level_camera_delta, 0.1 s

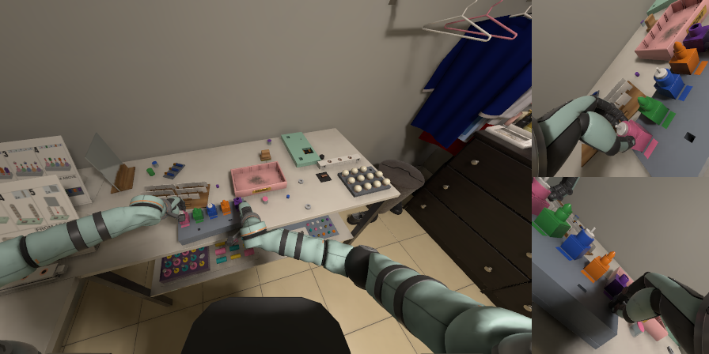R -86 619 375, -10 93 36, -24 -38 89, 0, tips 12 40 103, 20 41 105, 5 43 105. L -319 583 350, -1 100 -1, 12 -1 -99, 20, tips 13 -24 104, 20 -57 105, 5 -55 105. Base. Head 0 45. Camera 674, 0 73 68, 100 0 0

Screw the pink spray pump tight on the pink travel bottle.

R501504501500500500500t501501500i499497499m500496498 L500501500500535499485t501487496i499508498m500506498 B500500500
